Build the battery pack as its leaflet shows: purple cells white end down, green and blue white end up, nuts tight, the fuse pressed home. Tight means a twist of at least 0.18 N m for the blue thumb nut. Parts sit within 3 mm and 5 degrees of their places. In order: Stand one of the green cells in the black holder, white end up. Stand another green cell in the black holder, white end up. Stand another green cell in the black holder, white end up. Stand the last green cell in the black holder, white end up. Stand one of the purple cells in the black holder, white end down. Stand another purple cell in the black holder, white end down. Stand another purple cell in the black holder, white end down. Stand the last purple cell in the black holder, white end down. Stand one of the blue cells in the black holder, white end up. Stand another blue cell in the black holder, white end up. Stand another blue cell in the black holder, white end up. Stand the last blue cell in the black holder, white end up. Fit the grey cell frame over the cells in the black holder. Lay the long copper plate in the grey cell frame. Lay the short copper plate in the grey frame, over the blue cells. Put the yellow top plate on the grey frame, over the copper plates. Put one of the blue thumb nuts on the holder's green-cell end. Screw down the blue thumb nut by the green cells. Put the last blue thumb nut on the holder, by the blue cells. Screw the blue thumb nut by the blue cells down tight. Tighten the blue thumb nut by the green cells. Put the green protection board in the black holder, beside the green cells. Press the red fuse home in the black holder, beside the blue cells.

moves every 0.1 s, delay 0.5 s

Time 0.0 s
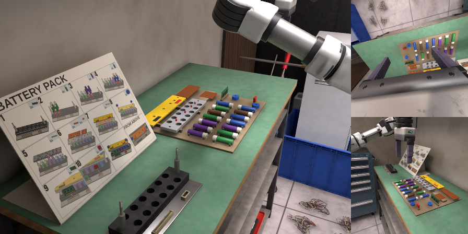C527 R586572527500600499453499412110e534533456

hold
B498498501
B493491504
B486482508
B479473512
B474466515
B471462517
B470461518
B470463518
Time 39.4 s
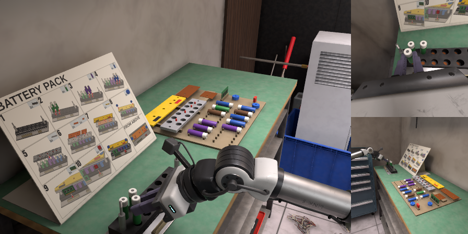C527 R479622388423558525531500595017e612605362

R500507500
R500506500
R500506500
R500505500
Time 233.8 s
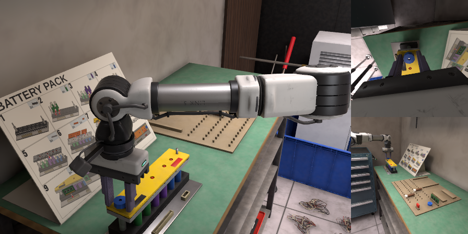C527 R471618384499600500404499528036e562558389

R500501501501457500500
R500500501500470500500
R500500500500484500500
R500500500
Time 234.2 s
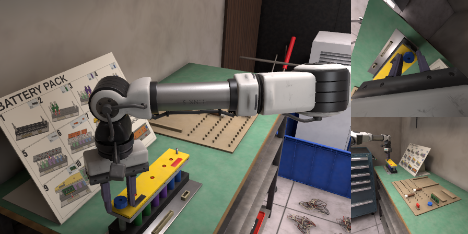C527 R471618383500600500413500451036e562557390

hold
R500500500500501500481
hold
hold
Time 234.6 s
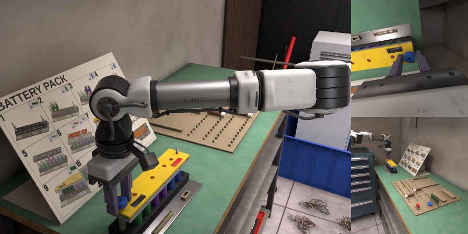C527 R471618383500600499458499409036e562556390

hold
hold
hold
hold
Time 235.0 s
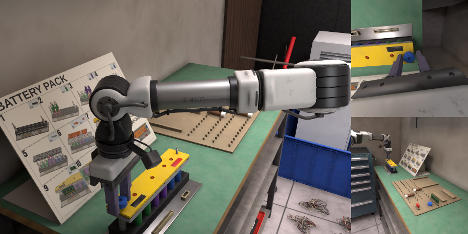C527 R471618383500600499462499407036e562556390

hold
R500500499500512500500
R500500499500526500500
R500500499500540500500
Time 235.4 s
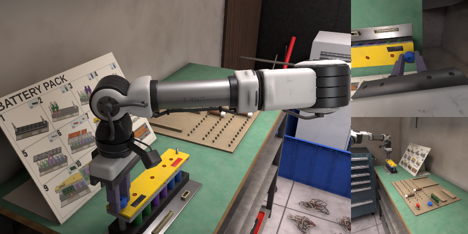C527 R471618384500600499462499408027e562556390

R500500499500550500500
R500500499499555500500
R499500499499557500500
R499500499499557500500
R499500498499557501500
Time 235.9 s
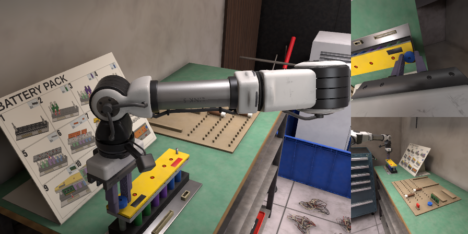C527 R471618384500600500441500419027e562556390

R499500498499557501500
R498500498499557501500
R498500498499556501500
R498500499499556501500
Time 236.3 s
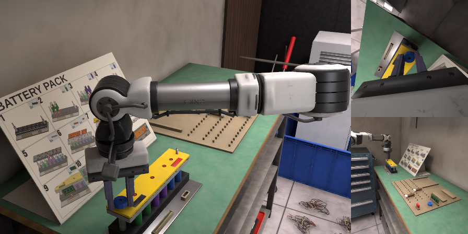C527 R472618384500600500401500483027e562557389

R498500499500557501500
R498500499500557501500
R497500499499557501500
R497500499500557501500
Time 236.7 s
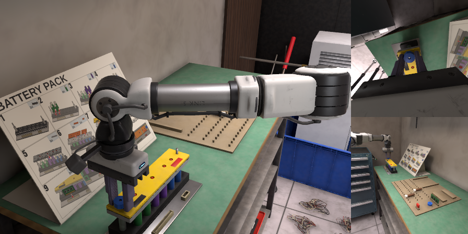C527 R472618384501600500420500559027e562558389

R497500499500557502500
R497500500500557502500
R498500500500557501500
R498500500500557501500
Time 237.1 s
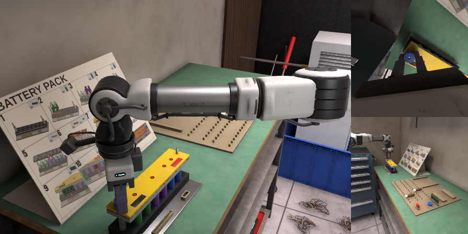C527 R472618384501600500486500599027e562559389

R498500500500557501500
R498500500500557501500
R498500501499557501500
R498500501499557501500
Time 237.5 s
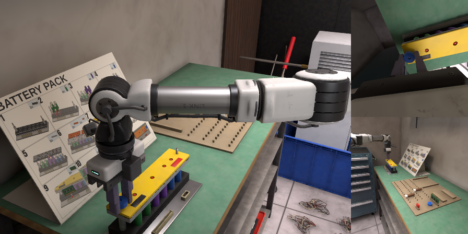C527 R472619383501600500562499578027e562560389

R499500501500557501500
R499500501500557501500
R499500501500556501500
R500500500500554501500
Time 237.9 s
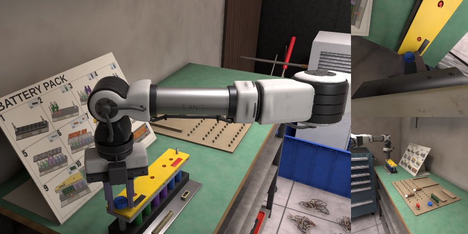C527 R472619383501600500600499510027e561561389

R500500500500546500500
R500500500500536500500
R500500500500520500500
hold
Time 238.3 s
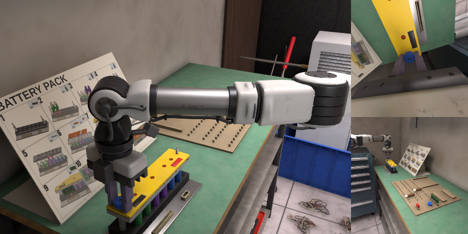C527 R471619383501600499576499435027e561562389

R500500500500501500500
hold
hold
R500500500500500500510
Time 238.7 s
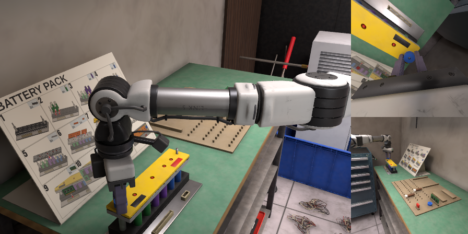C527 R471619383500600500526500403027e562562389

R500500500500500500509
hold
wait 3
R500500500500498500500
R500500500500488500500
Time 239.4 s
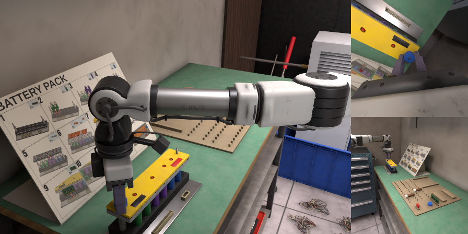C527 R471619383500600500523500403027e562562389

R500500500500475500500
R500500500500460500500
R500500500501450500500
R500500500501445500500
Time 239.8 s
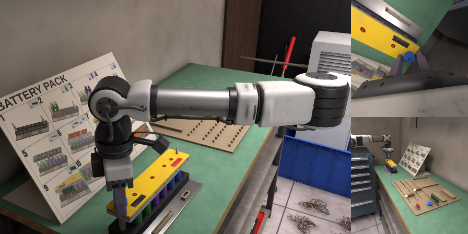C527 R471619383500600500524500403036e562562389

R500500500500444500500
R500500500500444500500
R500500500501444500500
R500500500501443500500
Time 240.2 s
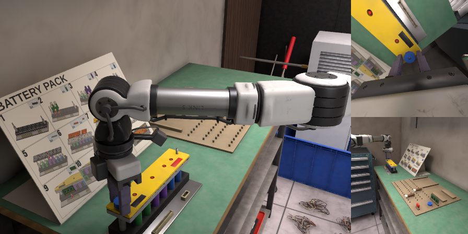C527 R471619384500600499561499421036e561562389

R500500500501443500500
R500500500500444500500
R500500499500444500500
R500500500501444500500
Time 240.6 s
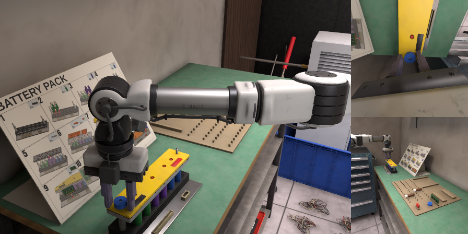C527 R471619384500600500599500488036e561561389

R500500500501444500500
R500500500501444500500
R500500500500444500500
R500500500500443499500
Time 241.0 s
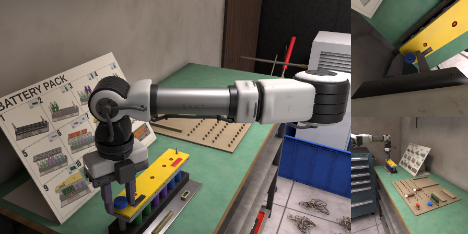C527 R471619383500600500577500564036e562561389

R500500500501443500500
R500500501501444500500
R500499500500444500500
R499499500500444500500
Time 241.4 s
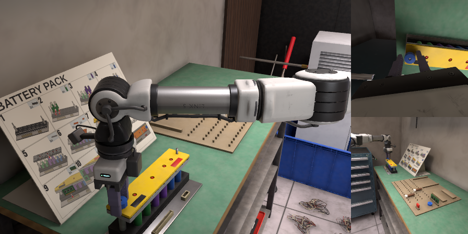C527 R471619383500600501508499600036e562560389

R500500500500444500500
R501501500501444500500
R500500500501444500500
R500500500501443500500
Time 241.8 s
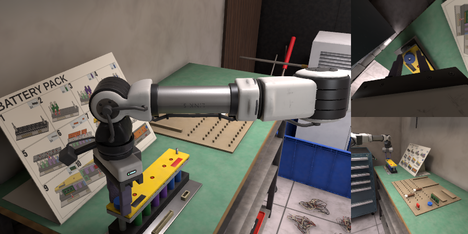C527 R471619383500600501434499575036e562559389

R500500500501443500500
R500500500501444500500
R500499500500446499500
R500500500500454499500
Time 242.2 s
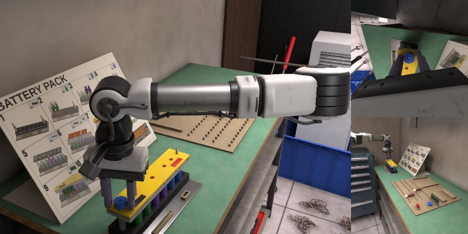C527 R471619383499600500400499505036e562558389

R500500500500465500500
R500500500500480500500
hold
hold
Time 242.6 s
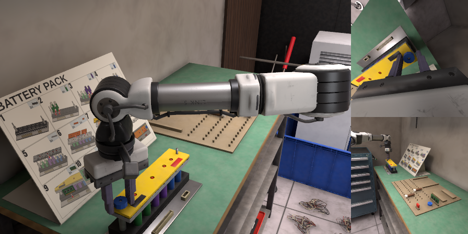C527 R471619383499600500427499432036e562557389

R500501500500500500481
hold
R500500500
hold
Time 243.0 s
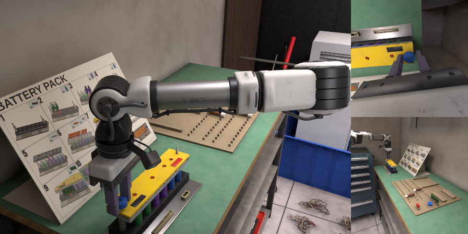C527 R471618383500600499462499407036e562556390

hold
hold
hold
hold
R500500499500513500500
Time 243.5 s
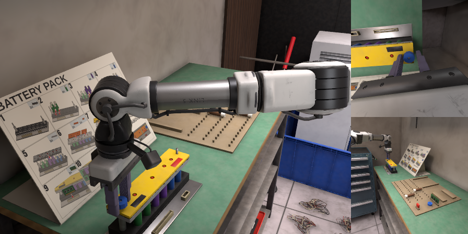C527 R471619383500600499462499407028e562556390

R500500499500527500500
R500500499500541500500
R500500499500550500500
R499500499500555500500
R499500499500557501500
R499500499499557501500
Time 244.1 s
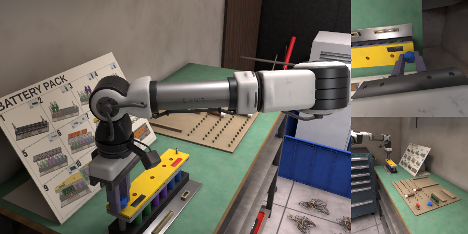C527 R471619384500600499457499410026e562556390

R499500498499557501500
R499500498499557501500
R498500498500557501500
R498500499500557501500
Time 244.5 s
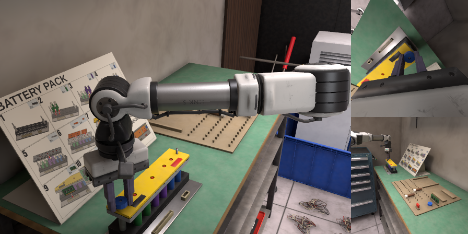C527 R472619384500600500411500455026e562558390

R499500500500557501500
R499500500499557501500
R499500499499557501500
R499500499500557501500
